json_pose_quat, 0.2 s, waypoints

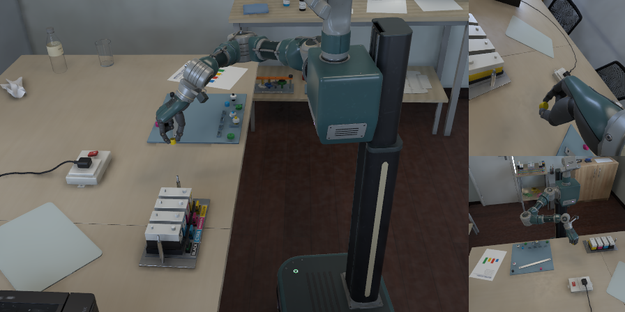R 522 -91 891, 0 0 -100, 96 29 1, 5, tips 15 33 124, 16 61 125, 6 45 63, -10 43 56, -22 42 51. Base. Camera 335 1285 1768, 0 -82 -57, -100 3 -5
{"arm": {"position": [0.522, -0.091, 0.891], "rotation": [0.001, 0.595, 0.804, 0.003], "gripper": 0.005, "thumb": [0.015, 0.033, 0.124], "index": [0.016, 0.061, 0.125], "middle": [0.006, 0.045, 0.063], "ring": [-0.010, 0.043, 0.056], "little": [-0.022, 0.042, 0.051]}, "base": [0.000, 0.000, 0.000]}

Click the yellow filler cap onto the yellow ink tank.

{"arm": {"position": [0.499, 0.026, 0.891], "rotation": [0.000, 0.592, 0.806, 0.003], "gripper": 0.000, "thumb": [0.018, 0.050, 0.119], "index": [0.018, 0.045, 0.120], "ring": [-0.010, 0.042, 0.056], "little": [-0.021, 0.041, 0.052]}}
